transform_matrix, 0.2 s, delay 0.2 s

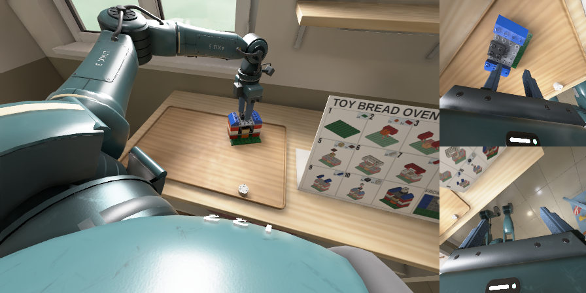R 396 -263 329, 0 0 -100, 0 -100 0, 110. L 522 295 142, 0 0 -100, -52 -86 0, 44. Base. Head 40 48. Camera 90 51 495, 52 43 -74, 64 -77 0
right matrix: 1.000 0.000 -0.001 0.396 0.000 -1.000 0.000 -0.263 -0.001 0.000 -1.000 0.329; gripper: 0.110
left matrix: 0.855 -0.518 -0.002 0.522 -0.518 -0.855 -0.001 0.295 -0.001 0.002 -1.000 0.142; gripper: 0.044
base: 0.000 0.000 0.000
head: 0.697 0.833

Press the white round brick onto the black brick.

right matrix: 1.000 0.000 0.000 0.396 0.000 -1.000 0.000 -0.264 0.000 0.000 -1.000 0.329
left matrix: 0.996 -0.094 -0.014 0.428 -0.094 -0.996 -0.007 0.225 -0.014 0.008 -1.000 0.141
